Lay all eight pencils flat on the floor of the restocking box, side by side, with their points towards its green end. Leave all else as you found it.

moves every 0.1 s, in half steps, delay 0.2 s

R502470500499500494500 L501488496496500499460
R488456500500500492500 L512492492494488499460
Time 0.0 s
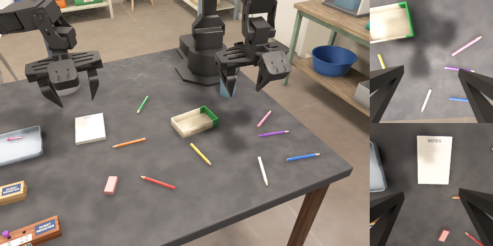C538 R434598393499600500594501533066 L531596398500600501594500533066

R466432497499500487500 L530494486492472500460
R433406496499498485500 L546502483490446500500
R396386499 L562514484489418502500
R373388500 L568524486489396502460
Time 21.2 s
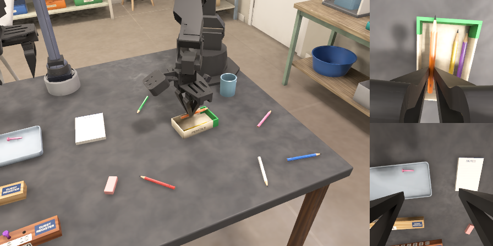C538 R404584395500600500594500534066 L496620407496600497553500415005

L497518495498500502500
L498512500
L499508504500500500500
hold
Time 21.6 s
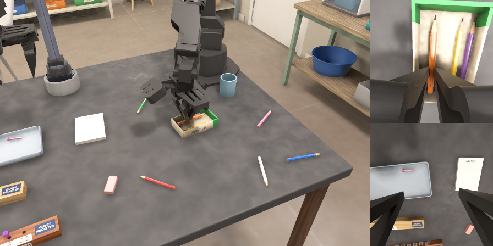C538 R404584395500600500594500534066 L495623406495600497553500415005

hold
L500502500500500500510
L500502500500500500504
hold
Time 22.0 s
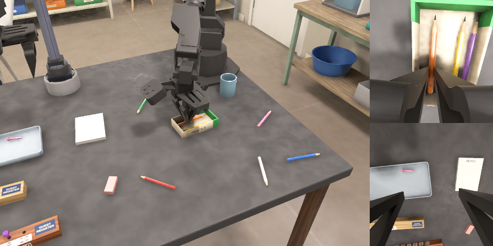C538 R404584395500600500594500534066 L495624407495600498553501415005

hold
hold
hold
hold
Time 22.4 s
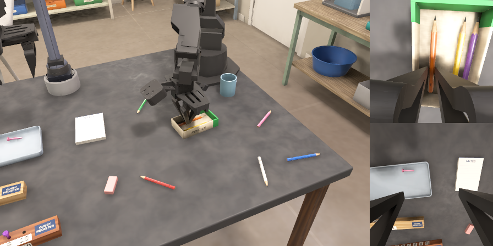C538 R404584395500600500594500534066 L495624407495600498553501415009

L497464493496500501500
L494432491491498502512
L477410501489488504500
L454404515487474505500
L423428547491452506500
L398454577495432505500
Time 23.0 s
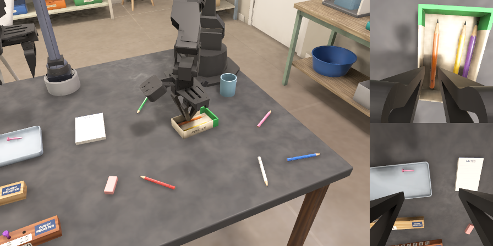C538 R404584395500600500594500534066 L494620408495600499555501416020

L382476596497420505500
L377488599499418506500
L383502594499428504500
L397516585500442502500
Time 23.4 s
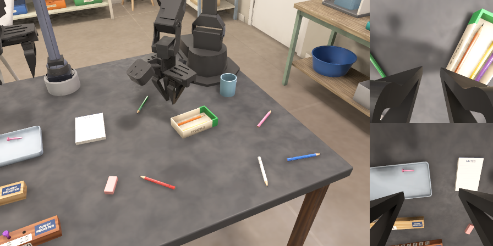C538 R404584395500600500594500534066 L479613419495600495584502446021

L424526564500462502500
L450534543500480500500
L475530521
L490520510500498500500
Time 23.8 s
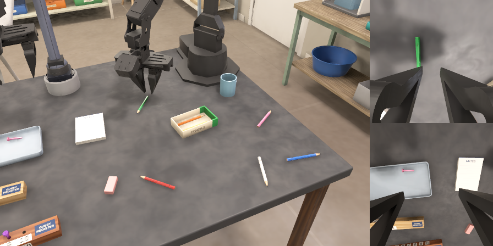C538 R404584395500600500594500534066 L464615430496600494597503475021

hold
hold
hold
hold
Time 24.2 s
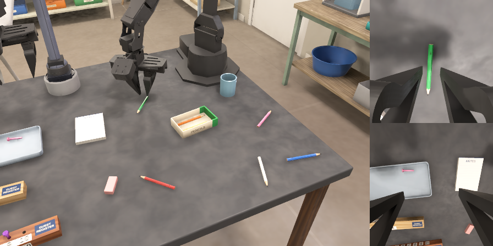C538 R404584395500600500594500534066 L462618433496600494598503479021

L498528500
L496552497
L496554497
L498538500
L500520500
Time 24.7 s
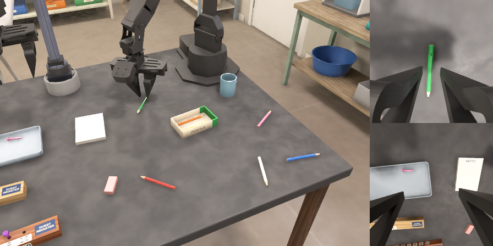C538 R404584395500600500594500534066 L461621433496600494598503478021

hold
L502506500500500500479
hold
hold
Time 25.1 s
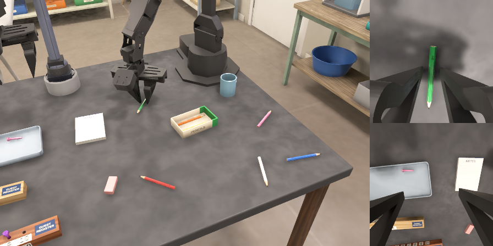C538 R404584395500600500594500534066 L461626433496600494598503478021

hold
hold
hold
L504468493498486502500
